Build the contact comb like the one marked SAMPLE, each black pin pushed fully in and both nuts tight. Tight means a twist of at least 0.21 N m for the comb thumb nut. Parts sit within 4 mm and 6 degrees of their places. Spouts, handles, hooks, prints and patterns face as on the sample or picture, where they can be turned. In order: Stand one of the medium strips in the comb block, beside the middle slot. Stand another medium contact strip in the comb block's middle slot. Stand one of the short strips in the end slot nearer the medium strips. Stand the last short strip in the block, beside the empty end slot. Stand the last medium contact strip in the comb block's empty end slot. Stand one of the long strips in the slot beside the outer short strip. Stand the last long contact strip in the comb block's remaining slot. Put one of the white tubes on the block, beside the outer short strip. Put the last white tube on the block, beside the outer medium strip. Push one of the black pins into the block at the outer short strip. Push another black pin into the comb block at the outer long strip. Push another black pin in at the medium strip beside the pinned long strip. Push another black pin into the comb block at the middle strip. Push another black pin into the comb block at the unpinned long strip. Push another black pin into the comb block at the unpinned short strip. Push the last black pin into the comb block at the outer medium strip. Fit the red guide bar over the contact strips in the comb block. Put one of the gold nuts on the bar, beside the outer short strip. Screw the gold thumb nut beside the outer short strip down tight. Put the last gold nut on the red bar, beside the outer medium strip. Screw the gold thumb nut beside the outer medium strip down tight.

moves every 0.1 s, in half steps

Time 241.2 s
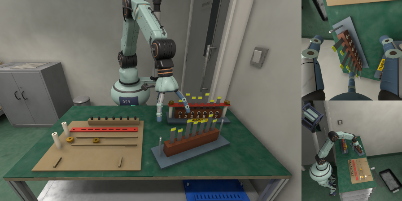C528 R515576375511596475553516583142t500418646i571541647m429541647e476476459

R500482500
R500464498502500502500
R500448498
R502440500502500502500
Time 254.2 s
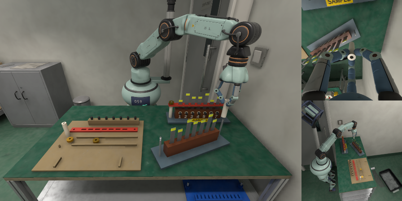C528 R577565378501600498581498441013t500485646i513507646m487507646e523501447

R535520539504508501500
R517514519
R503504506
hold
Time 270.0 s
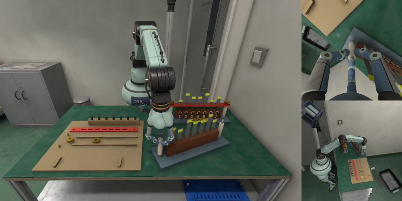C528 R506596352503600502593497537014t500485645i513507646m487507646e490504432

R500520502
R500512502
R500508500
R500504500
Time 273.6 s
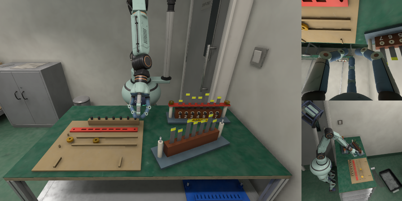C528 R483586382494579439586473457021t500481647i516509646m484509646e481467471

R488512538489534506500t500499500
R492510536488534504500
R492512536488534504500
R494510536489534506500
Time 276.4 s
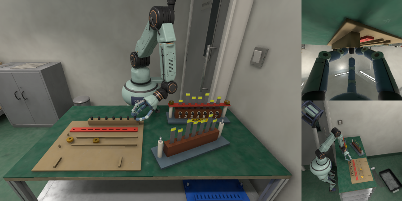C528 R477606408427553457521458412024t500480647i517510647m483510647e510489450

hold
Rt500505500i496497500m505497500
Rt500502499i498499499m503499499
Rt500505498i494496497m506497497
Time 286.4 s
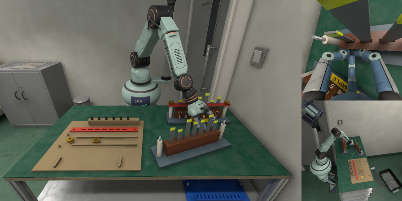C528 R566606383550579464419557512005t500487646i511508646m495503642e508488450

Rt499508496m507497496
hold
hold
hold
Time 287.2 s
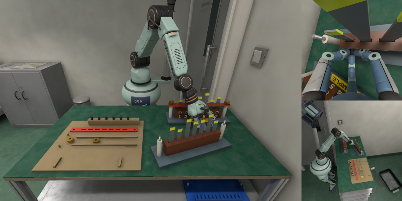C528 R566606383550579464419557512005t500487646i511507646m496503642e508488450

Rt500502499i498497499m501499499
Rt500499500i500501500m498501501
Rt500497500i502503500m496502501
Rt500496499i504503499m494503501
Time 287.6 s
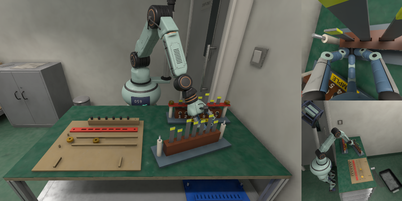C528 R566606383550579464419557512010t500484647i513508646m494503642e508487450

Rt500497500
Rt500497500i502501500m495503502
Ri502501501m494504503
hold
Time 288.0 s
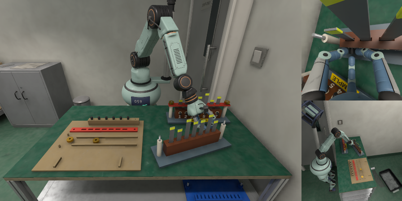C528 R566606383550579464419557512019t500481646i516510646m488507644e508487451

R499492506m497502501
R494484511
R482478515504500499500m499501501
R470476517510502496500m498501501
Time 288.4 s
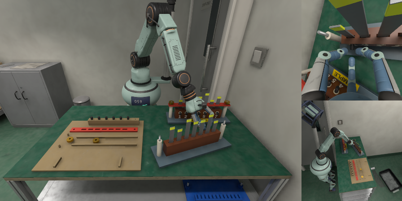C528 R564602386550579465419557513021t500480646i516510646m485509645e506484453

R449488523519504495500m498501501
R430500528529504493500m498501501
R419504528534502496500i501500500
R415502526536500500500
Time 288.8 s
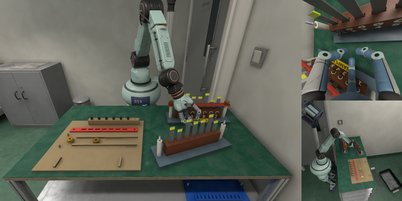C528 R550601391552583479421556525023t500480646i517510646m484510646e497481453

R415500524537498504500
R418498520536496508500
R417496516536496512500
R419494513535496514500
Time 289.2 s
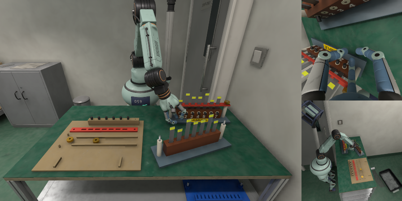C528 R532601397548588503418543538023t500480646i517510646m483510647e489481451

R421492511533496517500
R424490509533496517500
R424490509533494517500
R424490509533494517500
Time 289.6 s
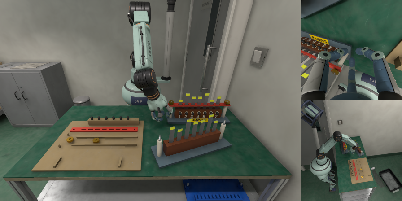C528 R511599401535589530412519544023t500480646i517510646m483510647e484484447

R422490509534496519500
R424490509534494519500
R426490508531494517500
R422492507531494517500
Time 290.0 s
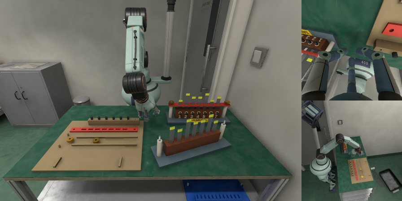C528 R496596403523584549410499543023t500480646i517510646m483510647e479491440

R422492509533494517500
R424494509533496517500
R426496508533494517500
R426498508534494519500
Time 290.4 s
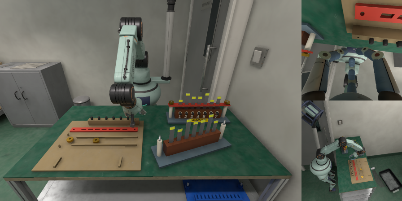C528 R478594405511571569410478537023t500480646i517510646m483510647e474501433

R437500509531494517500
R444504507529494515500
R460516505522496512500
R474526504516498510500
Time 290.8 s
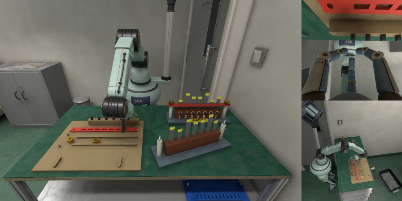C528 R465596407501555583413460527023t500480646i517510646m483510647e471512427

R486520502
hold
hold
hold
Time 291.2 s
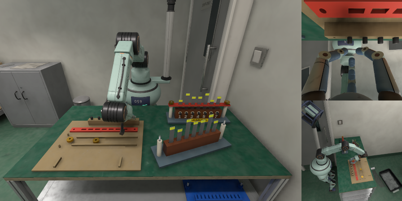C528 R464598407500553585413458526023t500480646i517510646m483510647e471516426

R507510503502500500500
R511518504
R508524501
R502526500
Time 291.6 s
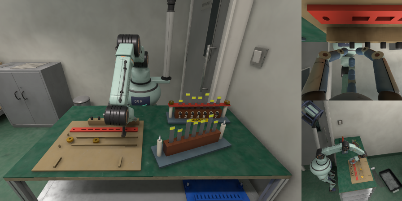C528 R466602408500552585413458526023t500480646i517510646m483510647e471518425

R500522500
R500514500
R500508500
R500504500
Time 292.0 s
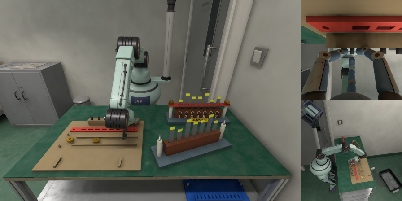C528 R466604408500553585413458526023t500480646i517510646m483510647e471520424

hold
Rt500504500i496498500m504498500
hold
Rt500504500i496497500m504497500
Rt500501500i499499500m501499500
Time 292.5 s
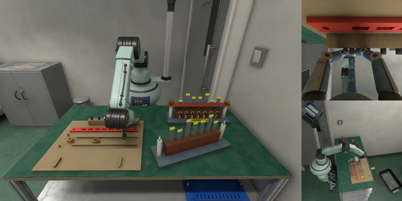C528 R466605408500553585413458526016t500484646i514508647m487508647e471520424

Rt500504499i495497498m505497498
Rt500505497i493496496m507496496
R500496500t500505498
R500488500t500505498i495495497
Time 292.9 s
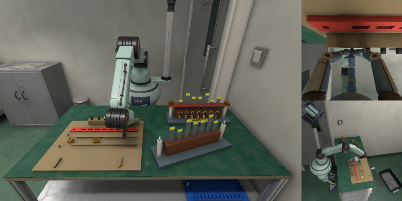C528 R466604408500553585413458526009t500486645i511508646m492504644e471520424

R500480500t500504499
R500474500
R500466500m501500500
R500460500
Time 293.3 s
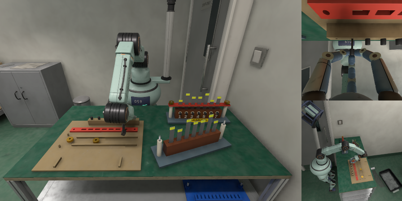C528 R466597408500553585413458526008t500486646i512508646m493504643e471516426

R500466500
R500484500
hold
hold
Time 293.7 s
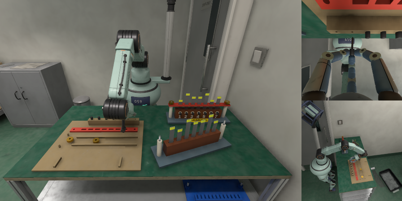C528 R466594408500553585413458526008t500486646i512508646m493504643e471513427

R508492497493500497500i496494498
R515484495485498494500
R526488496476496490500
R536496494469496487500
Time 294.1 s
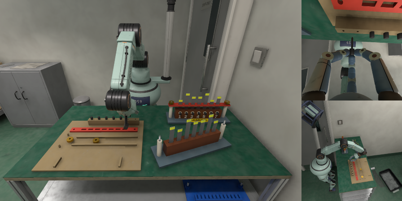C528 R470592407502564577410467529008t500486646i512508646m493504643e473507430

R547500492465496487500
R553500491464496488500
R562502494464498488500
R566504495464498488500
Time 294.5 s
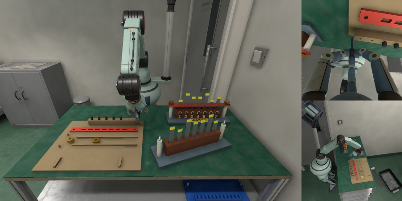C528 R483594405506582558407483534008t500486646i512508646m494504643e477494438

R568506495463498486500
R568508495465498486500
R566510495465498486500
R564512495465498484500
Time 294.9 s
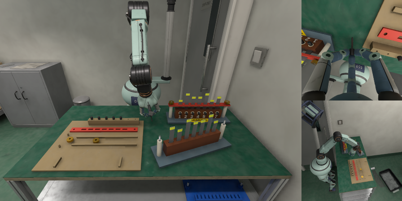C528 R498596403515593534406503533008t500486646i512508646m494504643e482484447

R562510494465500484500
R561510492465500486500
R565510491463500486500
R565512491463498486500
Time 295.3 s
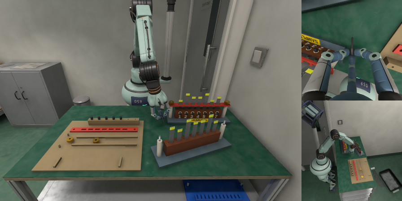C528 R511599401524596512407520530008t500486646i512508646m494504643e485478454

R569510489464498488500
R573510488462500490500
R577508487463500494500t500505498i497494497
R577508485463500498500
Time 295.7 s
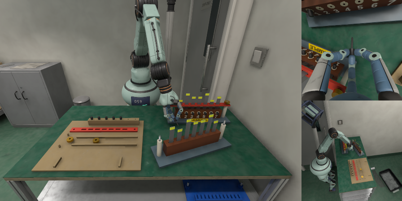C528 R527601398531594485408533522008t500486646i512508646m494504643e491475459

R576506483464500502500
R574504484466500504500
R575502486469502507500
R577502485470504515500
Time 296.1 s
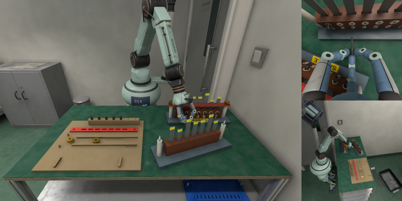C528 R545602393526587459407534513008t500486646i513508646m494504643e501476461

R569506487474502516500
R547520492484502515500
R527522493491502508500
R512510496496502503500
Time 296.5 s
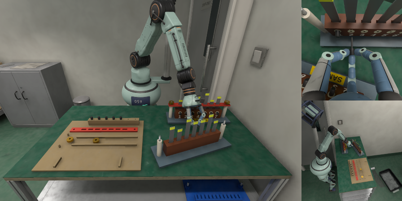C528 R554606391518585450404527511008t500486646i513508646m494504643e511481460

hold
hold
R500500500
hold
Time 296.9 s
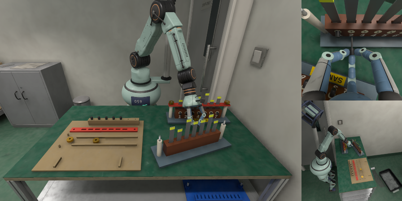C528 R554606391518584449404527511008t500486646i513508646m494504643e512481460

hold
R503504491504500501500
R508506485509500503500
R508506487
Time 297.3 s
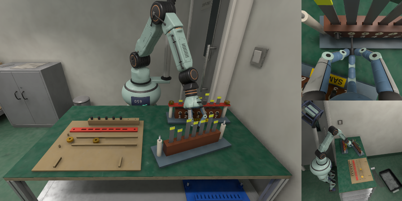C528 R555606389517586452404526512008t500486646i513508646m494504643e512482459

R504502489
R503500491
R503500493
R503500493
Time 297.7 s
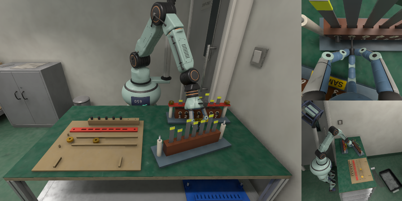C528 R556607387517586452404526512008t500486646i513508646m494504643e513483458

R501500494
R501500494
R503500493
hold
